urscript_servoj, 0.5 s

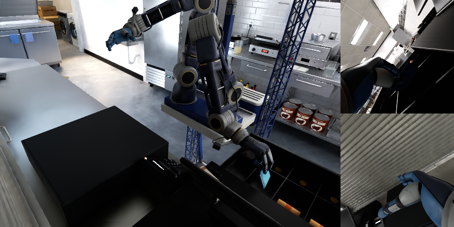R joints 31 -15 -3 130 90 59 -21, 581 -155 422, 42 90 -14, 89 -44 -15, 81, tips 13 -10 103, 18 89 104, 3 90 105, -11 90 102. L joints -10 32 -44 142 65 -46 -2, 472 466 112, 0 56 -83, 0 -83 -56, 0, tips 13 -35 104, 18 -44 106, 4 -43 104, -11 -39 102. Torso joints 727. Camera 1063 592 634, -61 -59 -53, -71 70 4
servoj([0.5417, -0.2566, -0.0559, 2.2658, 1.5745, 1.0328, -0.3622]) # right
rq_move(0) # right
set_thumb([0.013, -0.010, 0.103]) # right
set_index([0.018, 0.089, 0.104]) # right
set_middle([0.003, 0.090, 0.105]) # right
set_ring([-0.011, 0.090, 0.102]) # right
servoj([-0.1826, 0.5593, -0.7692, 2.4835, 1.1292, -0.8029, -0.0408]) # left
rq_move(255) # left
set_thumb([0.013, -0.035, 0.104]) # left
set_index([0.018, -0.044, 0.106]) # left
set_middle([0.004, -0.043, 0.104]) # left
set_ring([-0.011, -0.039, 0.102]) # left
set_torso([0.727])

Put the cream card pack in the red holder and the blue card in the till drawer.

servoj([0.5419, -0.2578, -0.0563, 2.2666, 1.5742, 1.0334, -0.3621]) # right
servoj([-0.0534, 0.6065, -0.7162, 2.4391, 1.0276, -0.6490, 0.0259]) # left
set_thumb([0.012, -0.041, 0.102]) # left
set_index([0.017, -0.037, 0.104]) # left
set_middle([0.003, -0.044, 0.105]) # left
set_ring([-0.010, -0.036, 0.101]) # left
